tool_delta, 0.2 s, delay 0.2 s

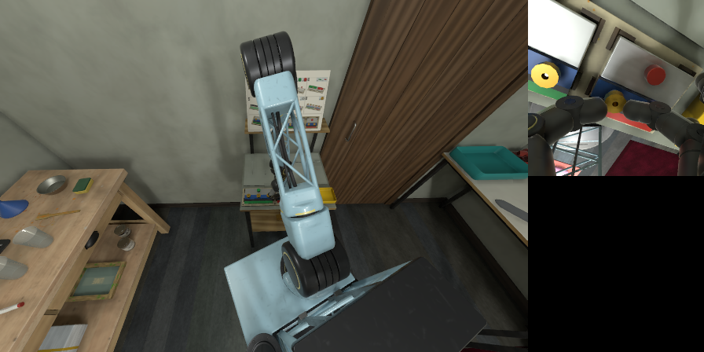R 105 887 571, 9 99 4, 89 -10 44, 15, tips 0 -21 158, 30 96 176, 0 17 160, -30 96 176. Camera 937, 0 78 63, 100 0 0

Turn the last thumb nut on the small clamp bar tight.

R501499501499492572486t500506497i500500500m500492496r500500500
